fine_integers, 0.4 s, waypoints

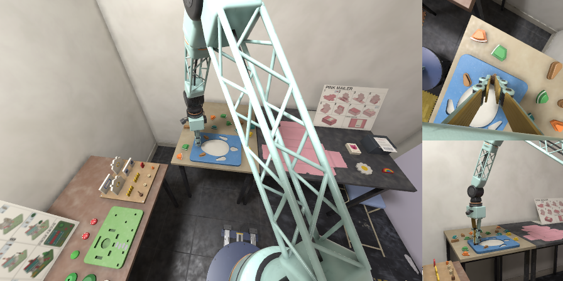R 688 395 816, 0 0 -100, 95 32 0, 13. Base. Camera 57 220 1582, 65 9 -76, 14 -99 0
68757,39493,81648,-18300,-25511,-27,1269,0,0,0

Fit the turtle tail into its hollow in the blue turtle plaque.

68765,39478,80899,-18304,-25519,-40,1015,-2,-2,0
